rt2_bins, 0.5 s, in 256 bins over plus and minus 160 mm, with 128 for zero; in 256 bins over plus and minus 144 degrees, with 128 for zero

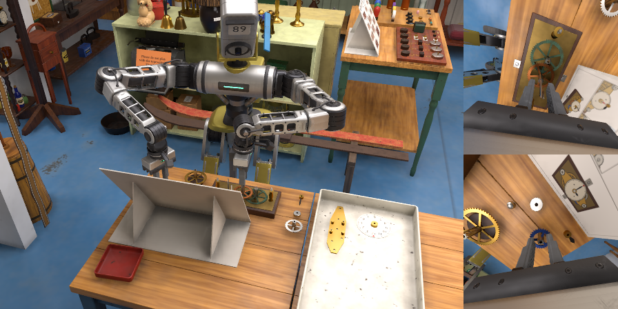R 427 -199 45, 0 0 -100, 85 -53 0, 24. L 424 92 102, 0 0 -100, 100 -1 0, 24. Base. Camera 1556 278 1049, -79 -16 -59, -19 98 0

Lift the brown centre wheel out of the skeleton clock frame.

0 128 128 128 128 128 128 200 128 128 104 128 128 128 198 128 128 128
